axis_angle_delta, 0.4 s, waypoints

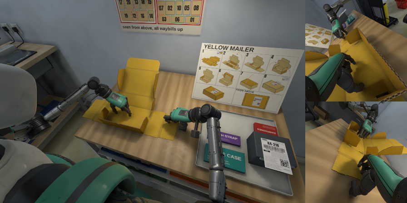R 481 -242 782, 3 19 -98, 17 97 19, 29, tips 16 16 107, 16 77 107, 6 44 74, -10 40 66, -22 39 60. L 468 45 796, 2 0 -100, -7 100 0, 45, tips 14 -7 123, 15 -89 124, 6 -44 74, -10 -40 66, -21 -39 59. Base. Camera 102 -327 1392, 61 30 -73, 35 -93 -9

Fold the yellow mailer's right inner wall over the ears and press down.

right position: 0.1 0.7 -0.2; rotation: 0.17 0.98 0.00 0.2; gripper: 2.9; thumb: 0.0 0.0 -0.1; index: 0.0 0.0 0.0; middle: 0.0 0.0 0.0; ring: 0.0 0.0 0.0; little: 0.0 0.0 0.0
left position: 0.0 0.1 -1.5; rotation: 0.50 0.86 -0.09 0.8; gripper: 3.0; thumb: 0.0 -0.7 0.0; index: 0.1 0.2 0.1; middle: 0.0 0.1 0.0; ring: 0.0 0.0 0.0; little: 0.0 0.0 -0.1
base: 0.0 0.0 0.0
